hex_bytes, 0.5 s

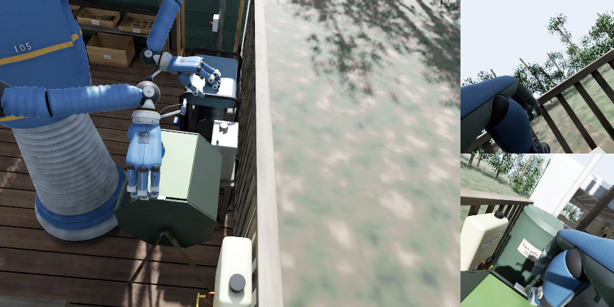R -168 858 574, 1 97 -23, 4 -23 -97, 33, tips 27 46 198, 37 104 199, 7 104 200, -21 104 194. L -8 885 1177, 66 74 -9, -74 67 11, 68, tips 27 -28 198, 42 -121 200, 11 -122 200, -18 -65 106. Camera 1320, 9 75 66, 99 -11 0

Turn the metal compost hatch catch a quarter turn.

80A7C492E800800800C9B8008008008008008008008008008008008008018008008008008008F7800800800800800800800800800800800800
